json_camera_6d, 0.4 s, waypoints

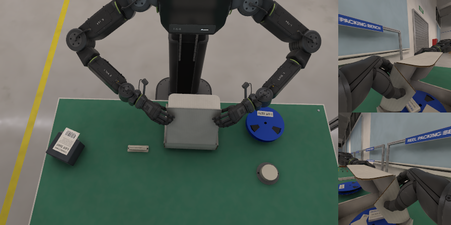R 1 5 1084, 78 27 57, 37 54 -76, 47, tips 12 10 104, 18 69 106, 3 69 105, -11 69 102, -23 71 92. L 206 14 1078, -76 21 61, 45 -50 73, 47, tips 13 -9 104, 18 -69 106, 3 -69 105, -11 -69 102, -23 -71 92. Base. Camera 1194, -1 -41 -91
{"right": {"position": [0.001, 0.005, 1.084], "rotation": [0.507, -0.800, -0.320, 0.370, 0.537, -0.758], "gripper": 0.047, "thumb": [0.012, 0.010, 0.104], "index": [0.018, 0.069, 0.106], "middle": [0.003, 0.069, 0.105], "ring": [-0.011, 0.069, 0.102], "little": [-0.023, 0.071, 0.092]}, "left": {"position": [0.206, 0.014, 1.078], "rotation": [-0.466, -0.837, -0.287, 0.454, -0.504, 0.735], "gripper": 0.047, "thumb": [0.013, -0.009, 0.104], "index": [0.018, -0.069, 0.106], "middle": [0.003, -0.069, 0.105], "ring": [-0.011, -0.069, 0.102], "little": [-0.023, -0.071, 0.092]}, "base": [0.000, 0.000, 0.000]}

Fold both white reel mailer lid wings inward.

{"right": {"position": [0.004, -0.013, 1.135], "rotation": [0.513, -0.858, -0.027, 0.389, 0.261, -0.883], "gripper": 0.047, "thumb": [0.013, 0.010, 0.104], "index": [0.018, 0.070, 0.106], "middle": [0.004, 0.069, 0.105], "ring": [-0.011, 0.069, 0.102], "little": [-0.023, 0.071, 0.091]}, "left": {"position": [0.207, -0.005, 1.128], "rotation": [-0.446, -0.895, 0.004, 0.461, -0.226, 0.858], "gripper": 0.046, "thumb": [0.014, -0.010, 0.105], "index": [0.017, -0.069, 0.105], "middle": [0.003, -0.069, 0.105], "ring": [-0.011, -0.069, 0.102], "little": [-0.023, -0.071, 0.091]}, "base": [0.000, 0.001, 0.000]}
